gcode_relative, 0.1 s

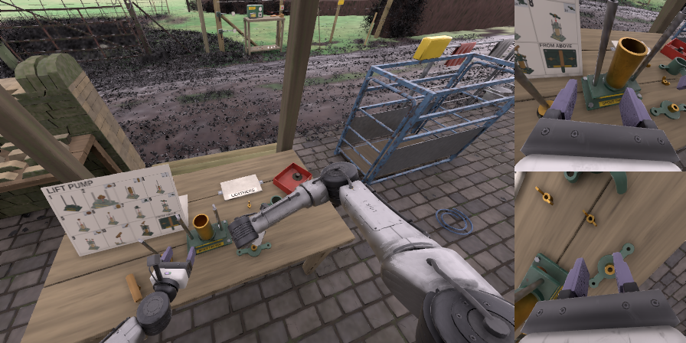R 445 -236 852, 17 -38 -91, -92 -39 -1, 40. L 546 4 885, 71 -64 -31, -67 -74 0, 68. Base. Camera 219 -52 1522, 50 -45 -74, -66 -75 0

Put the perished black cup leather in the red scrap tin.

T1 G91 G1 X-5.0 Y1.3 Z-2.2 A4.7 B1.0 C-6.5 S40.3
T2 G91 G1 X0.0 Y0.7 Z-0.3
